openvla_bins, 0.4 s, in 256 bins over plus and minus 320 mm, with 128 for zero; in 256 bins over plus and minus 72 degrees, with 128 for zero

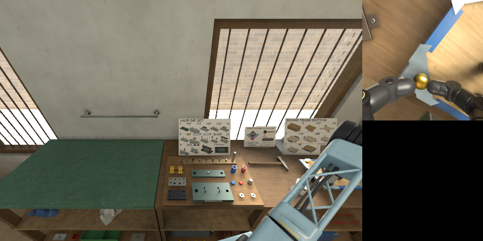R 903 378 855, 1 84 55, 83 -31 46, 15, tips 0 -22 159, 30 99 174, 0 16 161, -30 98 174. Base. Head -12 33. Camera 871, 0 -83 -55

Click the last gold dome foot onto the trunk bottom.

128 125 126 128 128 128 29 128 124 130 128 129 128 128 134 131 128 129 127 128 128 128 128 128
